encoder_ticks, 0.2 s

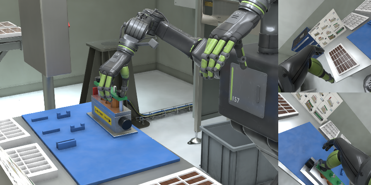R joints 137 62 -117 120 90 -66 45, 443 -229 161, 0 -1 -100, 97 24 -1, 41, tips 17 22 124, 23 78 125, 7 79 125, -10 40 66, -22 39 60. L joints -3 137 47 108 122 -77 47, 372 209 343, 0 0 -100, -100 0 0, 96, tips 15 12 123, 21 -106 124, 4 -106 125, -13 -107 122, -28 -104 102. Torso joints 360. Base. Camera 1031 990 625, -46 -83 -32, -87 49 -1
3607,2753,718,3417,3075,1294,2558,41,17,22,124,23,78,125,7,79,125,-10,40,66,-22,39,60,2014,3609,2579,3274,3437,1176,2587,96,15,12,123,21,-106,124,4,-106,125,-13,-107,122,-28,-104,102,360,0,0,2048

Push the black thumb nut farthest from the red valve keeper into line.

3600,2746,719,3404,3075,1298,2552,43,15,19,124,24,78,125,7,79,125,-10,40,66,-21,39,60,2014,3609,2579,3274,3437,1176,2587,96,15,12,123,21,-106,124,4,-106,125,-13,-107,122,-28,-104,102,360,0,0,2048
